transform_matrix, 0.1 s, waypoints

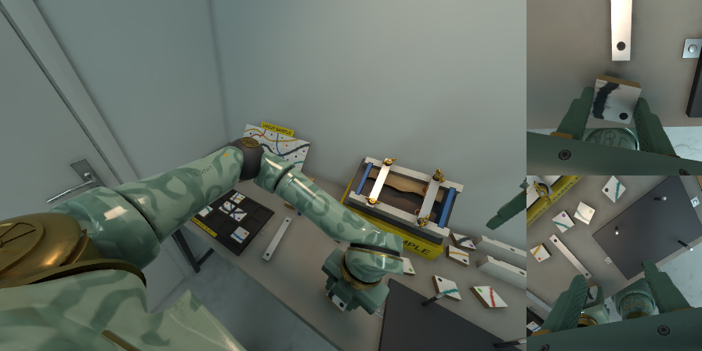R 478 -194 307, 0 1 -100, -39 -92 -1, 64. L 355 -16 56, -1 -1 -100, -24 -97 1, 45. Base. Head 36 39. Camera 129 49 546, 63 45 -63, 58 -81 0
right matrix: 0.920 -0.391 -0.005 0.478 -0.391 -0.920 0.008 -0.194 -0.007 -0.005 -1.000 0.307; gripper: 0.064
left matrix: 0.971 -0.239 -0.006 0.355 -0.239 -0.971 -0.010 -0.016 -0.004 0.011 -1.000 0.056; gripper: 0.045
base: 0.000 0.000 0.000
head: 0.621 0.683

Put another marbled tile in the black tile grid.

right matrix: 0.921 -0.389 -0.006 0.478 -0.389 -0.921 0.009 -0.193 -0.009 -0.006 -1.000 0.307
left matrix: 0.946 -0.324 -0.012 0.360 -0.324 -0.946 -0.003 0.018 -0.010 0.006 -1.000 0.059; gripper: 0.036
base: 0.000 0.001 0.000
